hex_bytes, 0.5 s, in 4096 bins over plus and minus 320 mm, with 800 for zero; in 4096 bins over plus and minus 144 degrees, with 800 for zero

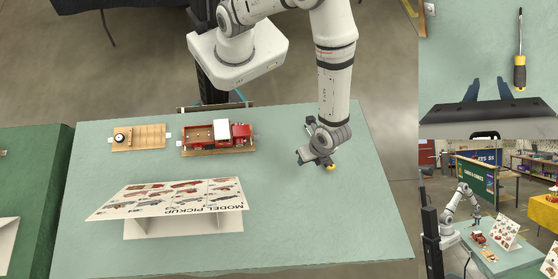R 299 830 271, 0 100 -1, 95 0 31, 40. Base. Camera 892, -5 92 40, 100 6 0

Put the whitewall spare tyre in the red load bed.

8D945D7F87FD803825831800800800
